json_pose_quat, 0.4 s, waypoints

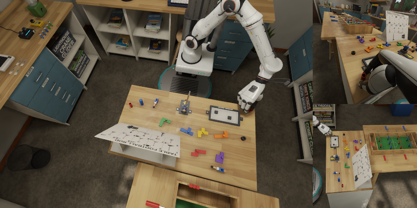R 480 435 33, 31 28 -91, 71 -70 3, 3, tips 22 50 177, 22 87 178, 9 62 105, -14 57 94, -30 55 85. Base. Camera 947 -27 958, -38 -15 -91, -23 97 -6
{"arm": {"position": [0.480, 0.435, 0.033], "rotation": [0.071, -0.899, -0.380, -0.205], "gripper": 0.003, "thumb": [0.022, 0.050, 0.177], "index": [0.022, 0.087, 0.178], "middle": [0.009, 0.062, 0.105], "ring": [-0.014, 0.057, 0.094], "little": [-0.030, 0.055, 0.085]}, "base": [0.000, 0.000, 0.000]}

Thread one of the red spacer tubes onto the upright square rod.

{"arm": {"position": [0.482, 0.400, 0.067], "gripper": 0.000, "thumb": [0.023, 0.063, 0.172], "index": [0.024, 0.073, 0.174], "middle": [0.009, 0.061, 0.100], "ring": [-0.014, 0.057, 0.090], "little": [-0.029, 0.056, 0.081]}}
